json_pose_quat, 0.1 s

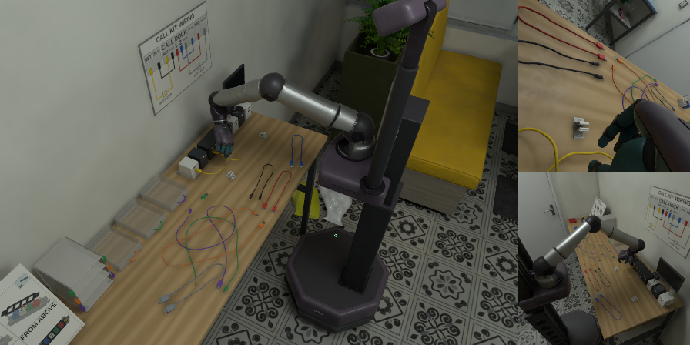R 589 114 913, 15 17 -97, -83 55 -3, 8, tips 15 30 124, 15 63 125, 7 43 75, -10 40 66, -22 39 60. Base. Camera -140 1181 2112, 32 -62 -72, -88 -47 0
{"arm": {"position": [0.589, 0.114, 0.913], "rotation": [0.108, -0.472, 0.874, 0.042], "gripper": 0.008, "thumb": [0.015, 0.030, 0.124], "index": [0.015, 0.063, 0.125], "middle": [0.007, 0.043, 0.075], "ring": [-0.010, 0.040, 0.066], "little": [-0.022, 0.039, 0.060]}, "base": [0.000, 0.000, 0.000]}

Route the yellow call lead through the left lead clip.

{"arm": {"position": [0.587, 0.122, 0.908], "rotation": [0.072, -0.562, 0.823, 0.044], "index": [0.015, 0.064, 0.125]}}
